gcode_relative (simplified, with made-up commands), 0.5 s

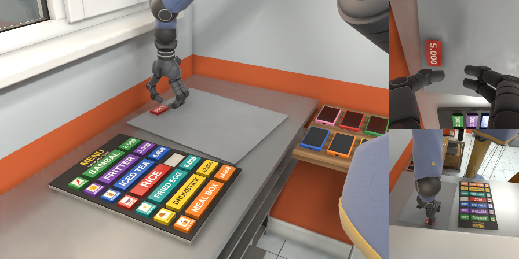R 220 -1047 66, 3 -2 -100, -62 78 -3, 38, tips 0 -31 159, 15 30 161, -15 30 160. Base. Camera 494 177 661, -26 -83 -49, -95 30 0

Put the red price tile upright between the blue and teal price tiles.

G91 G1 X10.9 Y-56.1 Z-14.9 A-0.1 B-0.5 C-0.9 S38.0
